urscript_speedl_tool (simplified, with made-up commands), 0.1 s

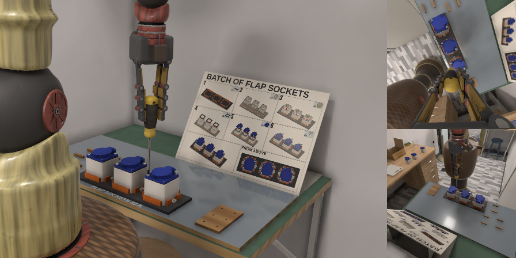R -89 309 1055, 0 100 0, 83 0 55, 31. Camera 559, 1 31 95, 100 -5 0

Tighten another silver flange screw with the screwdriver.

speedl(in_tool([-0.003, -0.004, 0.001, -0.01, 0.00, 0.07]), a=5)
rq_move(213)
